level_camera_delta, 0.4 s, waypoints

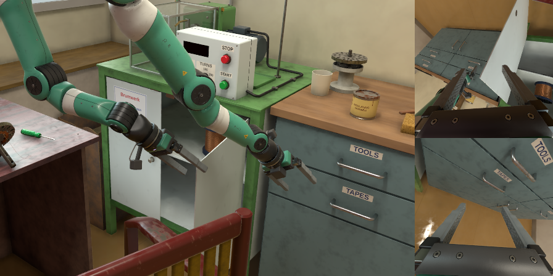R 301 683 1214, 64 71 31, 76 -52 -39, 80. L -12 606 1131, 72 67 20, -61 46 64, 80. Base. Camera 1391, 2 41 91, 100 -5 0

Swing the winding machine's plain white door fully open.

R500500500500500500500 L470467487496506492500 B500500500
